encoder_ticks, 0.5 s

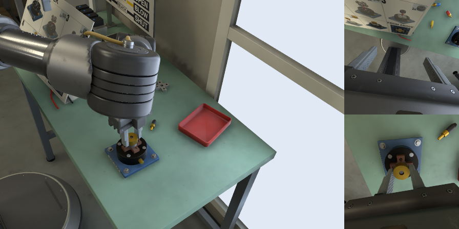R joints 101 67 -124 126 -68 -10 -130, 365 -422 82, 0 0 -100, 99 11 0, 35. L joints 134 -3 -94 119 -60 34 -140, 315 -34 350, 0 0 -100, 0 -100 0, 110. Torso joints 806. Camera 53 -922 749, 49 53 -70, 78 -62 7
3201,2807,634,3485,1273,1930,569,35,3572,2010,981,3402,1365,2439,458,110,806

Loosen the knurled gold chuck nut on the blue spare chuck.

3205,2807,629,3487,1278,1929,178,50,3572,2010,981,3402,1365,2439,458,110,807
